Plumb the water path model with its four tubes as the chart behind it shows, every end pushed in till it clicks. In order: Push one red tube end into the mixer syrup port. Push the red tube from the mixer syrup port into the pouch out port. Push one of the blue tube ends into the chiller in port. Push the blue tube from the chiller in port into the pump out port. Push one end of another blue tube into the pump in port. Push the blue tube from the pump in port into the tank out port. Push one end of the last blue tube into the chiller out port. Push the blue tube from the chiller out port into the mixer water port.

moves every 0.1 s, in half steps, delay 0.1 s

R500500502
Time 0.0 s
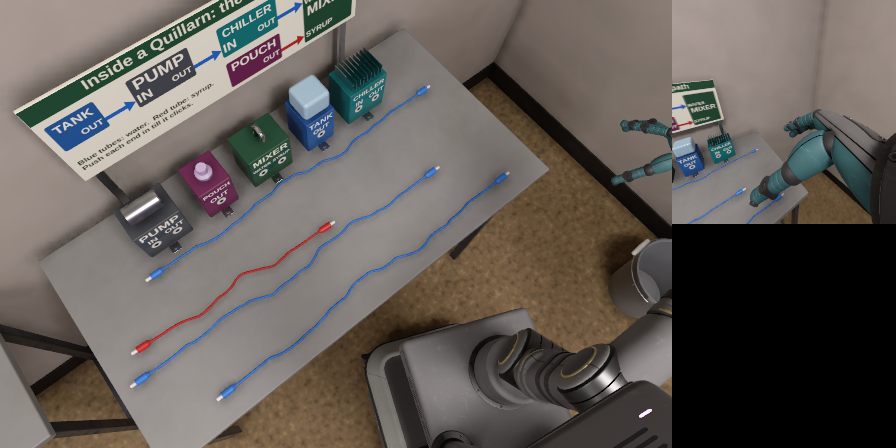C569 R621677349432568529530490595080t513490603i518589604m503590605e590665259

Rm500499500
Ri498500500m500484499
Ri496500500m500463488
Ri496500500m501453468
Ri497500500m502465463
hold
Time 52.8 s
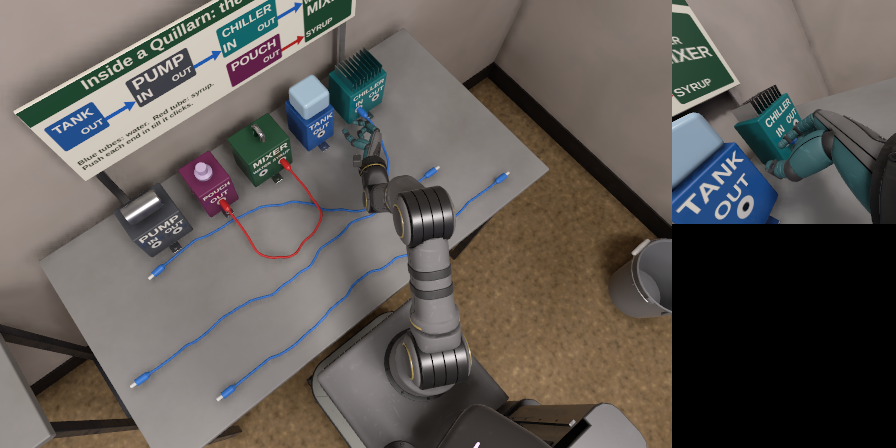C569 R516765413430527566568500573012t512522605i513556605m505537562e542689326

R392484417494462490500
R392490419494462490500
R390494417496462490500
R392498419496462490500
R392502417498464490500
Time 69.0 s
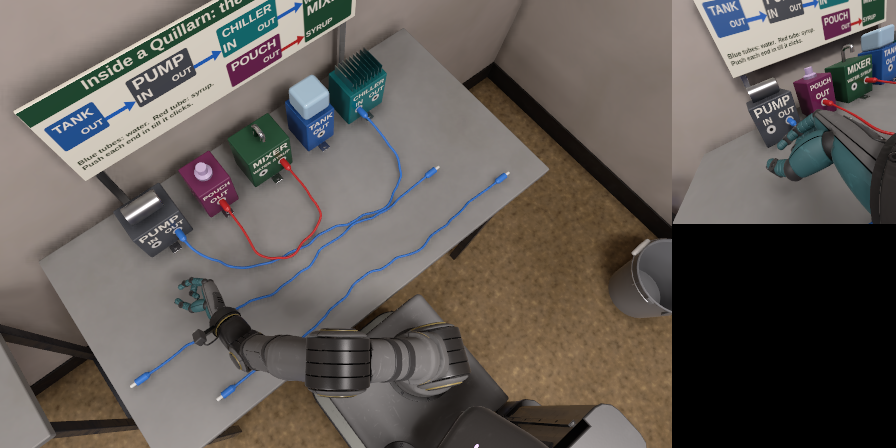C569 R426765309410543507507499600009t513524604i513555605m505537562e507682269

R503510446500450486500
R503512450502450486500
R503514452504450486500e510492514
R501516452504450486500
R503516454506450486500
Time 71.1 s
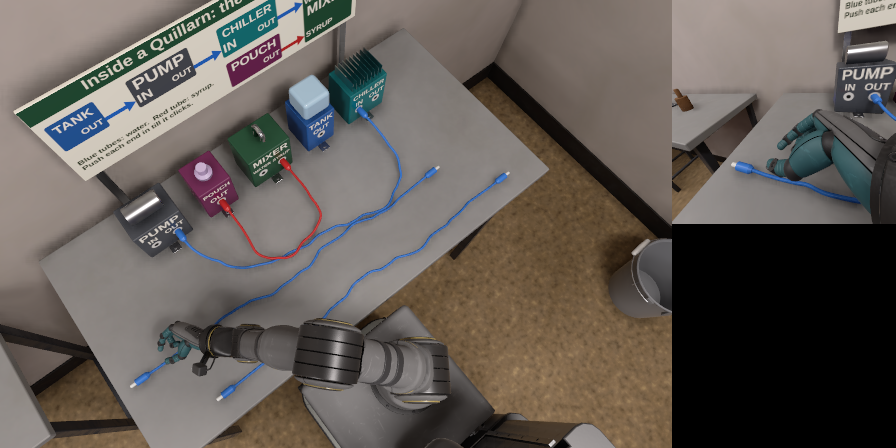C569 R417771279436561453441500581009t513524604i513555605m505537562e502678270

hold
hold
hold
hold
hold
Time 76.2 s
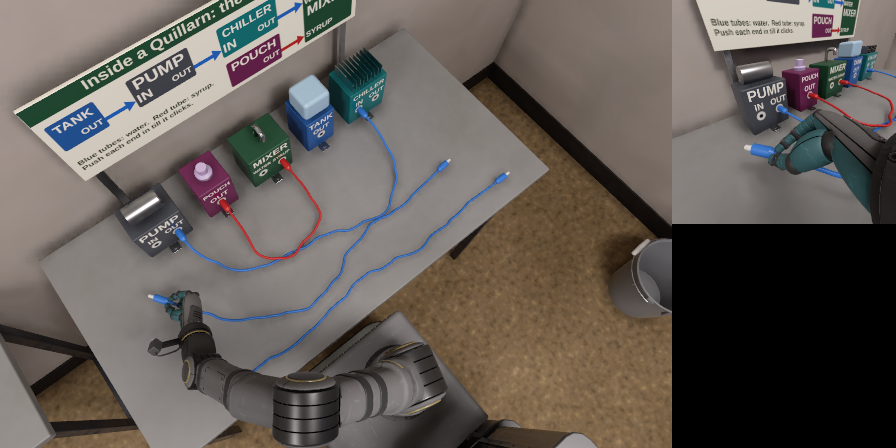C569 R420769308428564528536500593000t514531605i513547606m505537557e496683253

R510508562500550498500
R499512556498550498500
R491512550498550498500
R481516543498550500500
R475518539500550500500
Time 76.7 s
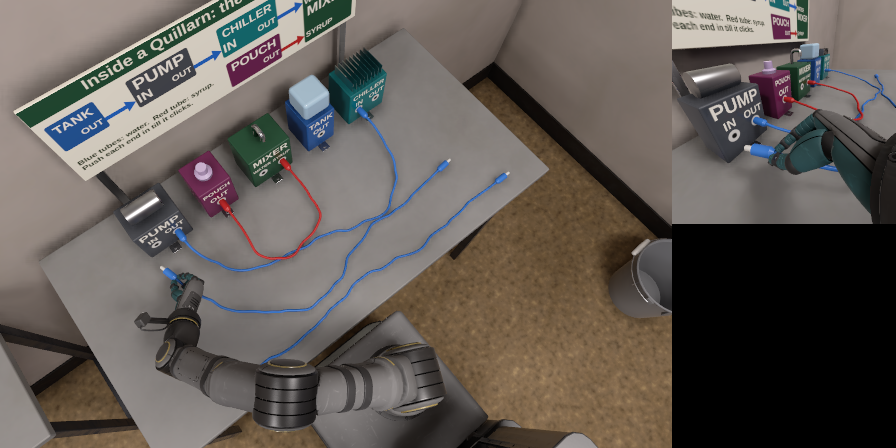C569 R421771321445565553569500572000t514531605i513547606m505537557e487692260

R475518533500546500500
R477516527500540500500
R481512521498530500500
R486508514498522500500
R492504510
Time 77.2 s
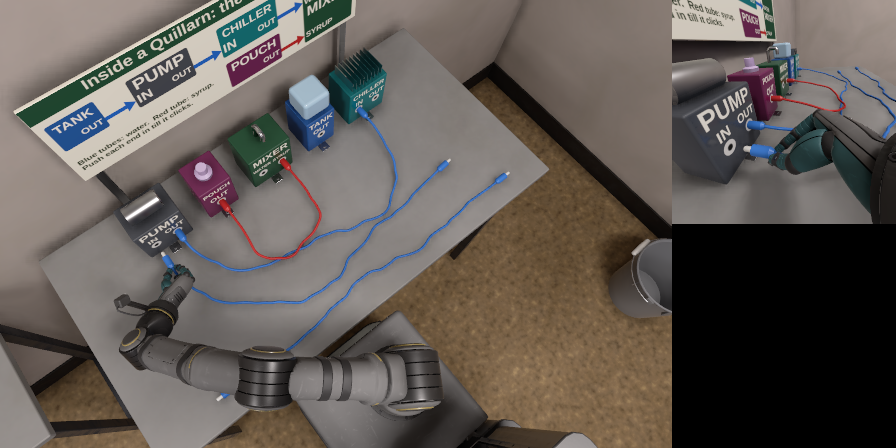C569 R417775327460565565585500553000t514531605i513547606m505537557e480704265

hold
hold
hold
hold
R496500510502492502500
R490502518504486504500
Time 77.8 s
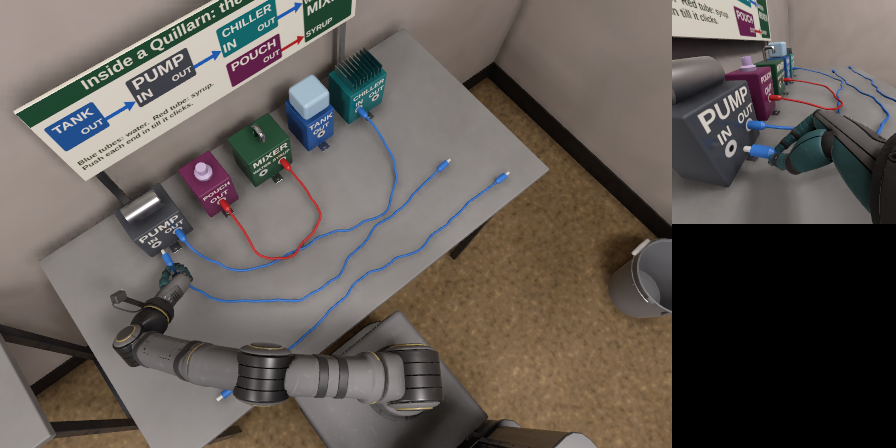C569 R416775328462565566587500550000t514531605i513547606m505537557e478708267

R487502522504486504500
R489500520
R490498516
R492498512
R492498510
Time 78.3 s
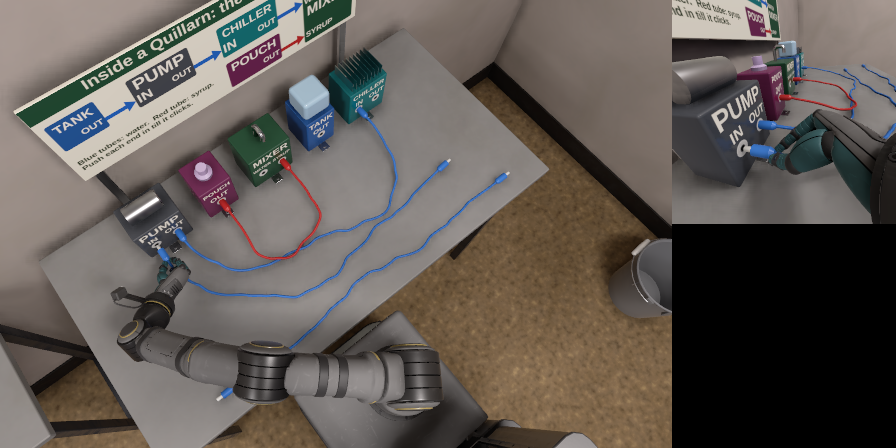C569 R414775331457563564583501555000t514531605i513547606m505537557e478708267

R494500510502500502500
R496500508512498508500e496512484
R498502506522496515500
R498502506531494521500
R498504506533492525500
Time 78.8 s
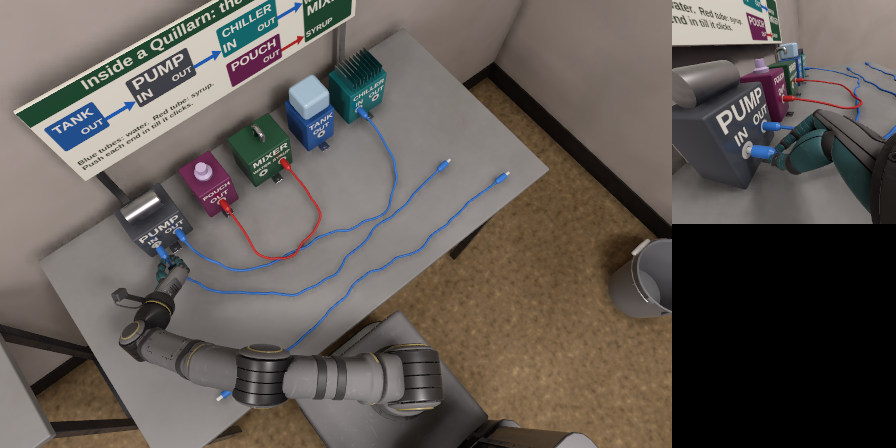C569 R412775332453557568583500556000t513531605i513547606m505537557e478710266

R498504506533492527500m500500501
R498504506535492527500
R496504508535492525500
R496504510535494523500
R492502512524494517500m500500501
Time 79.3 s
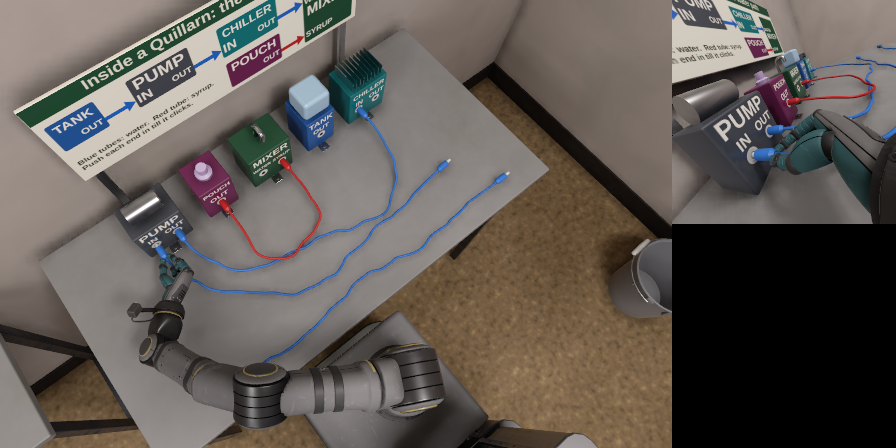C569 R412775333442531576580500560000t512531605i513547606m505537557e477715259

R492502512
R490498514506498506500
R488498518
R487498520
R485498522
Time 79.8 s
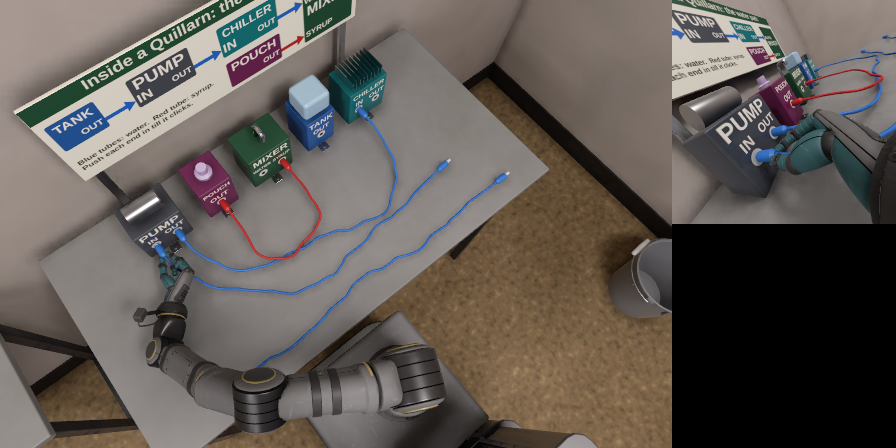C569 R412776334440521577579500562000t511531605i513548606m505537558e476720257

R483498524
R481496527
hold
hold
hold
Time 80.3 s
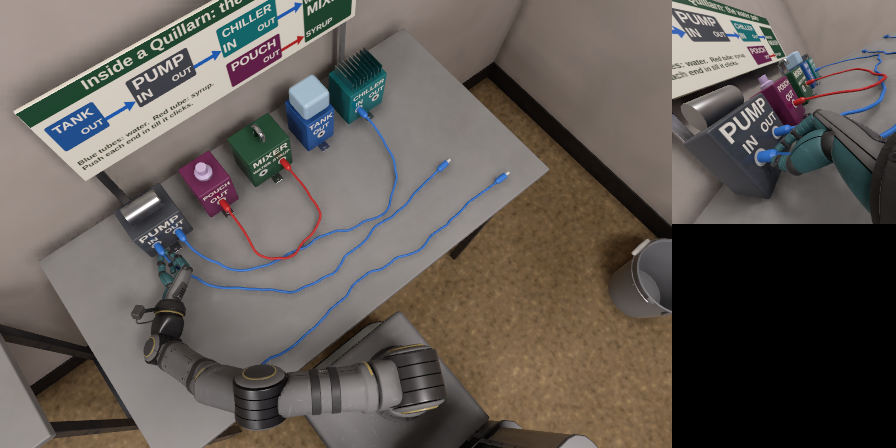C569 R411775335440521577579500562000t510531604i513548606m505537558e476721259

R496498508
R504498498
R506498496500500500500
hold
hold
hold
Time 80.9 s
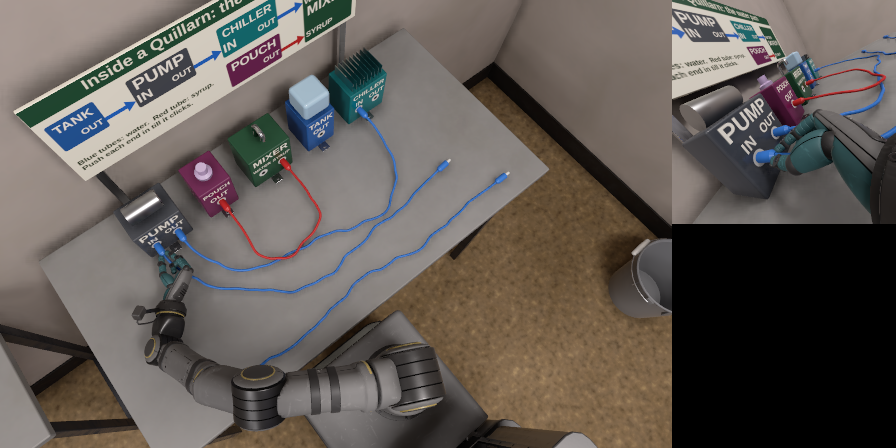C569 R411775335440521577579500562000t511530605i513547606m505537558e476720258

hold
Rt502505498i501495498m500500501
Rt502499499i500502499m500500502
Rt502494500i499507500
Rt502494500i499507500m500500502
Rm500500503
hold
Rm500500502
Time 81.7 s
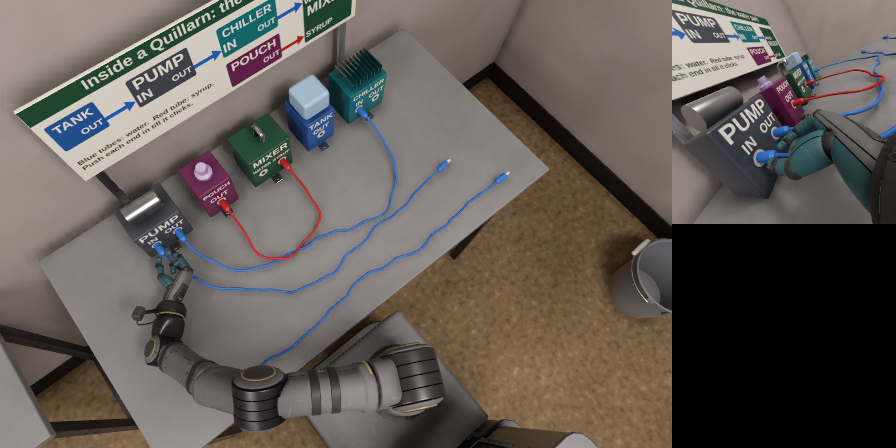C569 R411775334440521577579500562008t513524604i513554605m505536562e476720258

Rm500500502
R502492500e504496490
R506484500
R520470499500504500500
R538462505498508500500m500501500
R562458512496514498500m500500499
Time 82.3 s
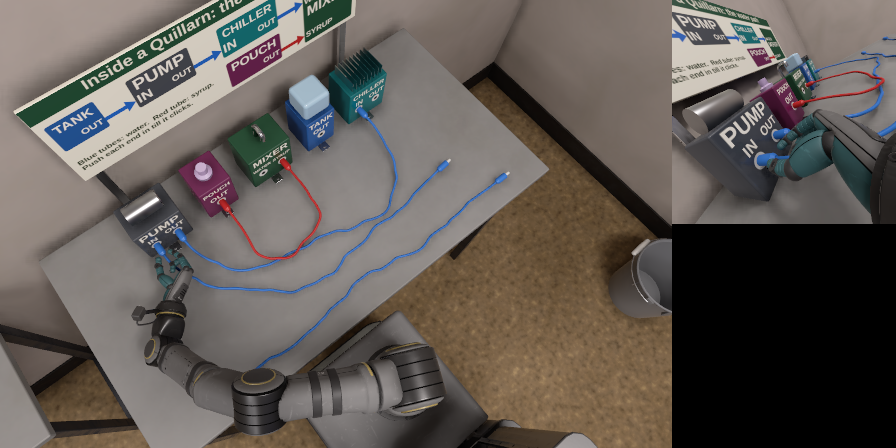C569 R413773334440521577579500561009t513524604i513555605m505536564e477716256

R585460524494520496500
R607464537492528496500m500500499
R621470545492532496500e522438507
R631476551490534494500e522442511
R633480553490536494500
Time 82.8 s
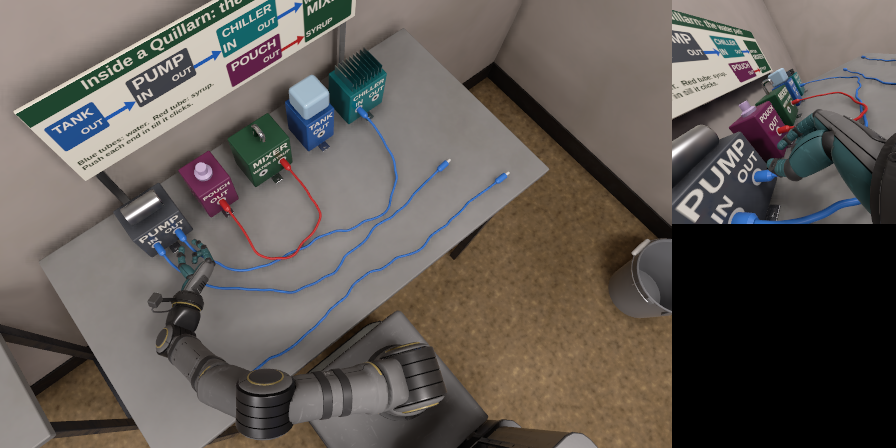C569 R432765340454526585588500548009t513524604i513555605m505537563e481703256

R635484555490536494500
R635488555490538496500
R635494555490536498500
R635498555490536498500e515468534
R635502555488536500500e513474536
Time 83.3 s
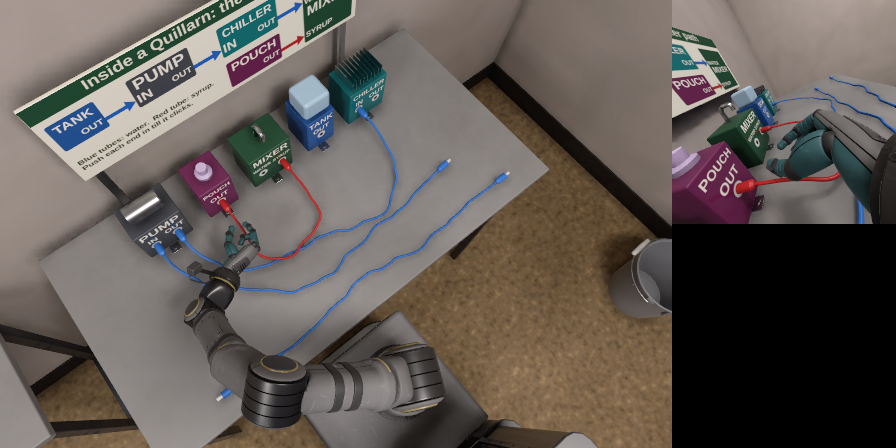C569 R457763349474533591596500528009t513524604i513555605m505537563e485695260

R635502555488536500500e513478538
R635502555488536500500e513480544
R638504556488536498500e513484548
R636504557488536498500
R636504557488536500500
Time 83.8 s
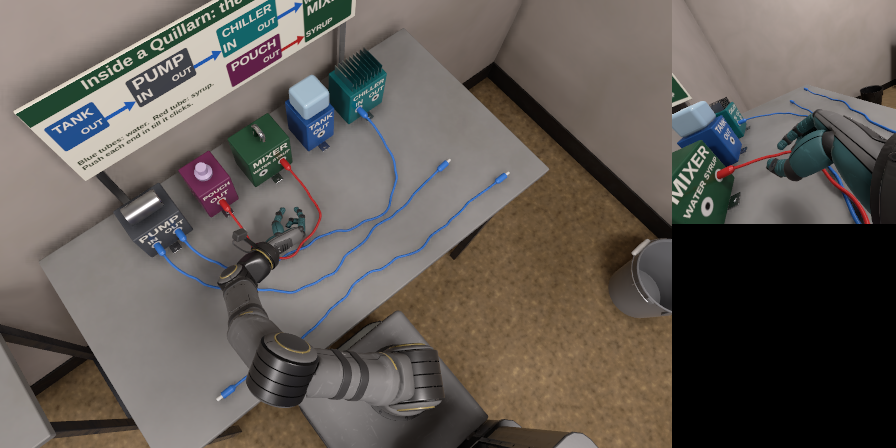C569 R487764360498541591600501501009t513524604i513555605m505537563e488690270

R636502557490536500500
R635504555490536500500
R633506555490536500500
R629508553488534500500e512510570
R623512551488534502500
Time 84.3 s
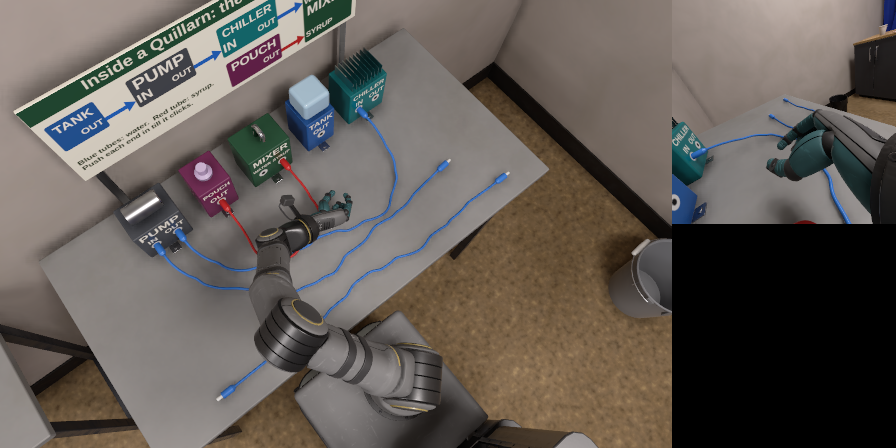C569 R512765370519546587598501479009t513524604i513555605m505537563e490689281

R617516549490534504500
R613522547490536504500
R609524547490536504500
R607526545490534506500
R605526545490534506500
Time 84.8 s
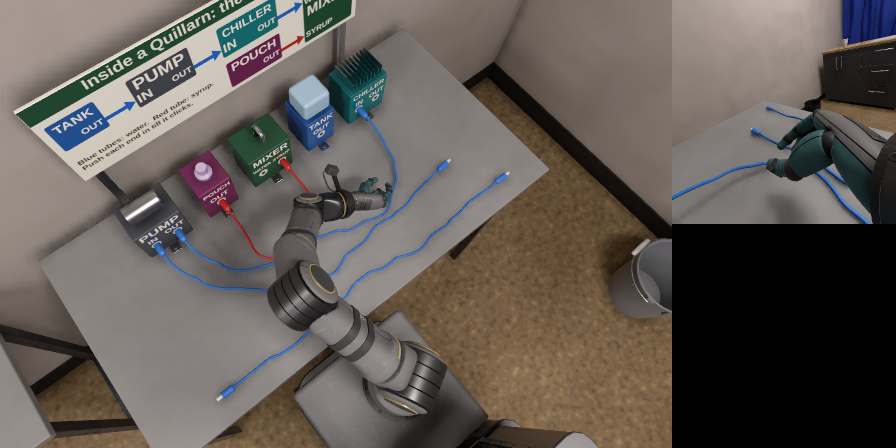C569 R539769380539554575588500453009t513524604i513555605m505537563e496694300

R605526543490534506500
R603526543490534506500
R597524542492532506500e566534578
R585522536494528504500e572530570
R567516528494522504500
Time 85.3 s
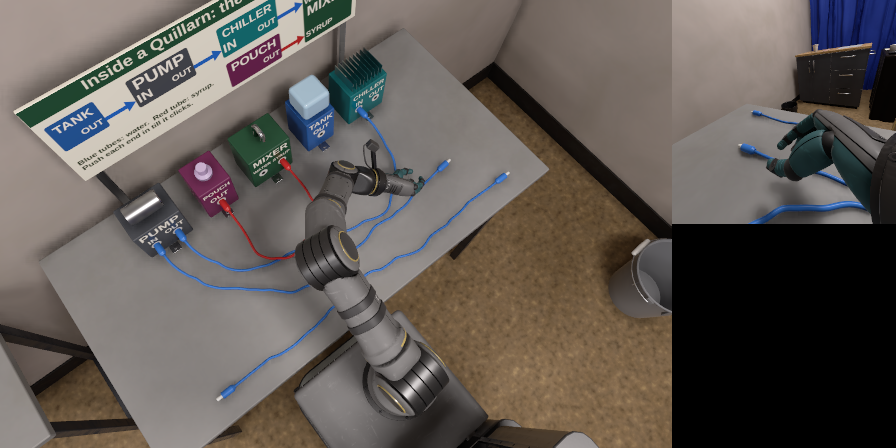C569 R558774387552560562576500436009t513524604i513555605m505537563e505700313

R547512519496514502500
R526506511498508502500
hold
R504500502
hold
